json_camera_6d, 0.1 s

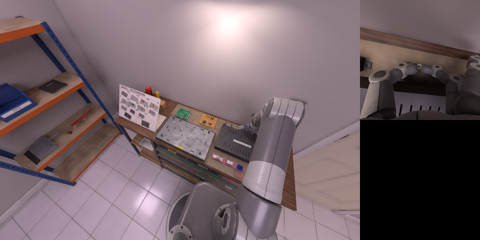R 576 96 1031, 20 34 92, 94 20 -28, 6, tips 0 -17 158, 30 117 164, 0 12 160, -30 117 164. Base. Head 28 52. Camera 1742, 0 -62 -79
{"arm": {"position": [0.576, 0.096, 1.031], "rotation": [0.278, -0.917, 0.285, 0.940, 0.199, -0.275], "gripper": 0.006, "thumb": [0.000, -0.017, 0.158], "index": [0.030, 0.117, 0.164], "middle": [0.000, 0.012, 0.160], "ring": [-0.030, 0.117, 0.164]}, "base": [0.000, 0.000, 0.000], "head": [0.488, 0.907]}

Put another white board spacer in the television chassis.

{"arm": {"position": [0.576, 0.096, 1.030], "rotation": [0.278, -0.918, 0.285, 0.940, 0.199, -0.276], "gripper": 0.000, "thumb": [0.000, -0.015, 0.157], "index": [0.030, 0.114, 0.166], "middle": [0.000, 0.008, 0.159], "ring": [-0.030, 0.114, 0.166]}, "base": [0.000, 0.000, 0.000], "head": [0.485, 0.907]}
